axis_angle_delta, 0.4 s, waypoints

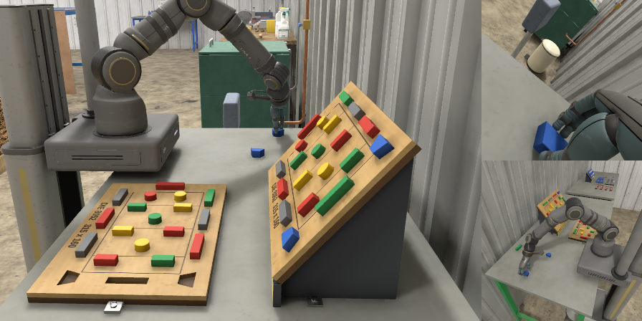R 474 295 26, 0 1 -100, 21 98 1, 27, tips 13 19 105, 18 58 106, 3 59 106. Base. Camera 424 -1124 433, -5 94 -34, 100 5 -1

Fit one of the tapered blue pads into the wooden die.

position: 0.0 0.0 -0.2; rotation: 0.69 -0.31 0.66 0.1; gripper: 0.5; thumb: 0.0 0.6 0.0; index: 0.0 -0.8 0.0; middle: 0.0 -0.8 0.0
base: 0.0 0.0 0.0
